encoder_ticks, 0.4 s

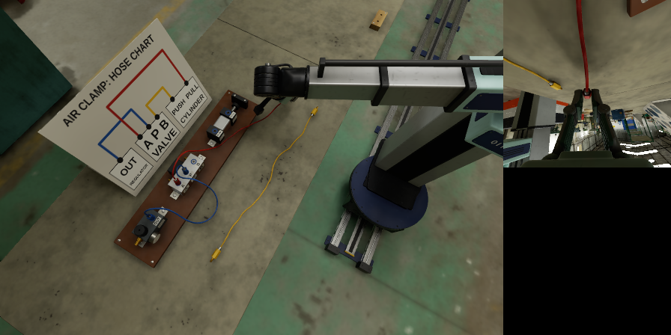R joints 67 81 153 146 -30 -107 -44, 213 -647 68, -60 18 -78, -39 -92 8, 15. Torso joints 689. Base. Camera 773 -520 793, -34 -14 -93, -49 87 4
2805,2975,153,146,1711,836,1543,15,689,0,0,2048

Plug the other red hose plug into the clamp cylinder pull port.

2799,3019,145,138,1810,924,1721,0,689,0,0,2048
